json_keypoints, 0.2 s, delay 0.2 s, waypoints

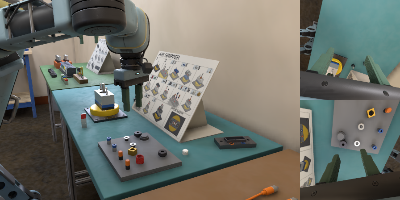R 429 -248 134, 1 1 -100, -92 -40 -1, 45. L 441 362 305, 0 0 -100, 99 17 0, 68. Base. Camera 135 -989 381, 42 87 -28, 90 -43 -1
{"right": {"points": [427.9, -249.2, 253.8, 458.4, -234.7, 134.2, 399.3, -260.7, 133.4]}, "left": {"points": [440.9, 362.4, 424.8, 484.7, 369.4, 305.0, 398.2, 354.3, 304.6]}, "base": [0.0, 0.0, 0.000]}

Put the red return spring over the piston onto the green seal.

{"right": {"points": [400.9, -343.4, 244.9, 430.8, -329.7, 125.1, 372.0, -356.5, 124.7]}, "left": {"points": [441.2, 362.2, 423.8, 484.8, 369.1, 303.8, 398.3, 354.1, 303.7]}, "base": [0.3, -0.2, 0.000]}
